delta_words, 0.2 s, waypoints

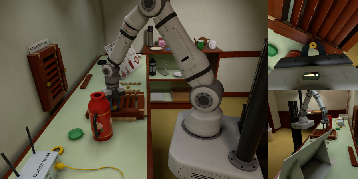R -125 534 863, 0 100 0, 88 0 47, 30. Base. Camera 1401, -1 44 90, 100 3 0

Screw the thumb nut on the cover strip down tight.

R right 0 ccw 18 close 30 B500500500
